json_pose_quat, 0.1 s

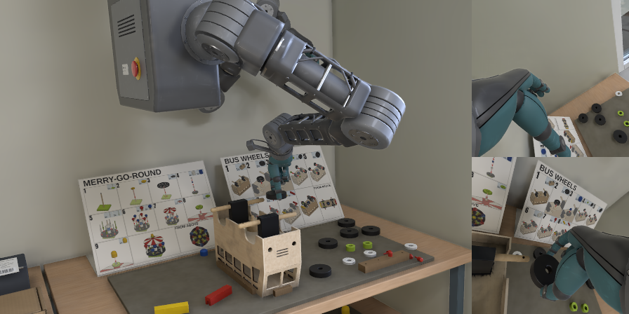R 326 88 215, -1 -1 -100, 49 87 -1, 33, tips 9 14 124, 23 81 126, 6 44 64, -10 43 57. L 495 190 552, 0 0 -100, -100 0 0, 96, tips 15 12 123, 21 -106 124, 4 -106 125, -13 -107 122. Base. Camera -365 -1076 589, 43 88 -19, 89 -45 -6
{"right": {"position": [0.326, 0.088, 0.215], "rotation": [0.002, -0.256, -0.967, 0.005], "gripper": 0.033, "thumb": [0.009, 0.014, 0.124], "index": [0.023, 0.081, 0.126], "middle": [0.006, 0.044, 0.064], "ring": [-0.010, 0.043, 0.057]}, "left": {"position": [0.495, 0.190, 0.552], "rotation": [0.000, 0.707, -0.707, 0.000], "gripper": 0.096, "thumb": [0.015, 0.012, 0.123], "index": [0.021, -0.106, 0.124], "middle": [0.004, -0.106, 0.125], "ring": [-0.013, -0.107, 0.122]}, "base": [0.000, 0.000, 0.000]}

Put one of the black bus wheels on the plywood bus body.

{"right": {"position": [0.280, 0.065, 0.229], "rotation": [0.005, -0.255, -0.967, 0.008], "gripper": 0.021, "thumb": [0.020, 0.035, 0.121], "index": [0.017, 0.058, 0.121], "middle": [0.006, 0.045, 0.063]}, "left": {"position": [0.496, 0.190, 0.552]}}
